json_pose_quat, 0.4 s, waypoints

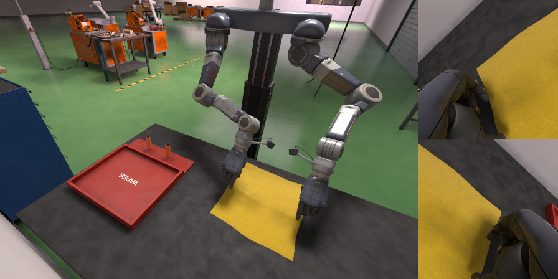R 535 130 50, -1 0 -100, 100 -3 -1, 36, tips 15 12 124, 15 82 125, 7 44 74, -10 40 66, -22 39 59. L 543 384 52, 0 0 -100, -100 3 0, 36, tips 15 -12 124, 15 -82 125, 6 -44 74, -10 -40 66, -21 -39 59. Base. Camera 1064 283 654, -71 -37 -59, -48 88 3
{"right": {"position": [0.535, 0.130, 0.050], "rotation": [0.002, -0.717, -0.697, 0.002], "gripper": 0.036, "thumb": [0.015, 0.012, 0.124], "index": [0.015, 0.082, 0.125], "middle": [0.007, 0.044, 0.074], "ring": [-0.010, 0.040, 0.066], "little": [-0.022, 0.039, 0.059]}, "left": {"position": [0.543, 0.384, 0.052], "rotation": [0.001, 0.697, -0.717, -0.002], "gripper": 0.036, "thumb": [0.015, -0.012, 0.124], "index": [0.015, -0.082, 0.125], "middle": [0.006, -0.044, 0.074], "ring": [-0.010, -0.040, 0.066], "little": [-0.021, -0.039, 0.059]}, "base": [0.000, 0.000, 0.000]}

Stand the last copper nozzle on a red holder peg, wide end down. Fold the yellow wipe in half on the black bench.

{"right": {"position": [0.524, 0.130, 0.024], "rotation": [0.002, -0.728, -0.686, -0.001], "index": [0.015, 0.081, 0.125], "little": [-0.021, 0.039, 0.059]}, "left": {"position": [0.539, 0.379, 0.025], "rotation": [-0.002, 0.686, -0.728, -0.001], "index": [0.015, -0.081, 0.125], "middle": [0.006, -0.043, 0.074], "ring": [-0.010, -0.040, 0.067]}}
